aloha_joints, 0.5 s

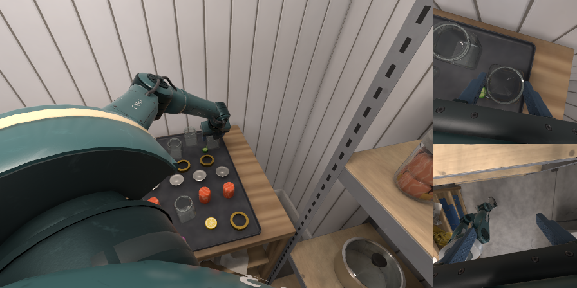R joints 77 140 -42 135 -54 108 -155, 113 -427 437, 0 0 -100, -34 -94 0, 110. L joints 72 55 -112 52 -108 46 82, 515 604 56, 18 42 -89, 91 -41 -1, 67. Torso joints 499. Base. Head 50 42. Camera 83 64 634, 48 57 -67, 77 -64 0
[1.258, 0.960, -1.950, 0.910, -1.888, 0.809, 1.432, 0.61, 1.336, 2.443, -0.740, 2.361, -0.936, 1.885, -2.701, 1.00, 0.499, 0.000, 0.000, 0.000, 0.872, 0.731]

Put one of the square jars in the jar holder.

[1.291, 0.990, -1.949, 0.958, -1.905, 0.839, 1.439, 0.47, 1.338, 2.445, -0.742, 2.361, -0.937, 1.885, -2.703, 1.00, 0.499, 0.000, 0.000, 0.000, 0.870, 0.731]
